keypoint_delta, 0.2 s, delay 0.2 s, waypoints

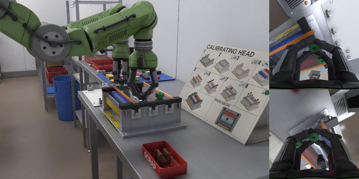R 28 263 878, 0 100 0, -99 0 12, 1, tips 19 -8 145, 18 8 145, -18 7 145, -18 -8 145. L -53 264 1082, 0 100 0, 12 0 99, 0, tips 19 7 145, 18 -9 145, -18 -7 145, -18 8 144. Base. Camera 381, 0 27 96, 100 0 0

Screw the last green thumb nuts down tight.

R501500500487499488511499511t499505498i500492497m500494497r500506498 L500499500511501489488501514t499493497i500510495m500508496r500490496 B500500500
